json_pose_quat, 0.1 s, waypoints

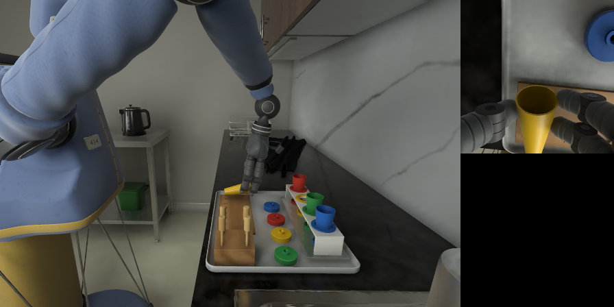R 651 -116 915, -20 4 -98, -7 -100 -3, 32, tips 0 -29 176, 15 27 178, -15 24 178. Base. Camera 525 -839 1219, 9 96 -26, 100 -9 1
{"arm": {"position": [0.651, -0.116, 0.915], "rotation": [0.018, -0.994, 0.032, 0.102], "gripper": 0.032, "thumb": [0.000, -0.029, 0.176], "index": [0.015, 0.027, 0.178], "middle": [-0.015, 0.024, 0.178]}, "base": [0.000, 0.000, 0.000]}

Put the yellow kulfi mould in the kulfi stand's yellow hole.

{"arm": {"position": [0.679, -0.139, 0.948], "rotation": [0.000, -0.998, 0.044, -0.039], "gripper": 0.017, "thumb": [0.000, -0.022, 0.174], "index": [0.015, 0.020, 0.176], "middle": [-0.015, 0.019, 0.176]}, "base": [-0.001, 0.000, 0.000]}
